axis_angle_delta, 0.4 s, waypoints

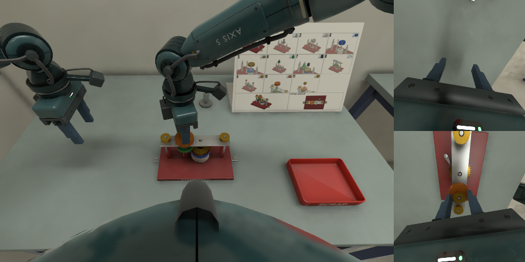R 423 34 127, 0 -1 -100, -96 -27 0, 36. L 419 287 151, 0 0 -100, -100 -2 0, 62. Base. Head 0 50. Camera 107 0 512, 64 0 -77, 0 -100 0

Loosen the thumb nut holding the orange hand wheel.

right position: 0.0 0.0 -0.2; rotation: 0.53 -0.84 0.13 0.1; gripper: 1.6
left position: 0.0 0.0 0.0
base: 0.0 0.0 0.0
